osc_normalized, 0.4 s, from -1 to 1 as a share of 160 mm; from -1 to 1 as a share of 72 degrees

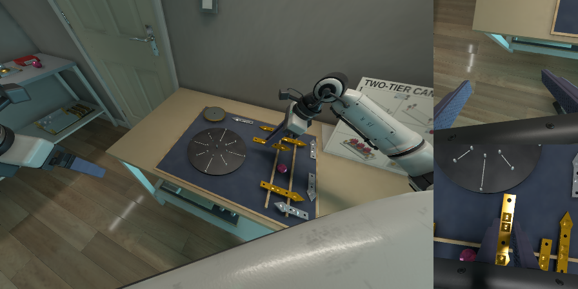R 445 -322 79, 21 25 -95, 78 -63 0, 21. L 437 290 176, 31 4 -95, -36 -92 -16, 128. Base. Head -16 50. Camera 144 -21 509, 61 -18 -77, -28 -96 0

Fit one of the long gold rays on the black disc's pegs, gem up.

[0.058, 0.539, -0.014, 0.002, -0.001, 0.015, 0.86, 0.000, 0.000, 0.000, 0.000, 0.000, 0.000, -1.00, 0.000, 0.000, 0.000, 0.000, 0.000]
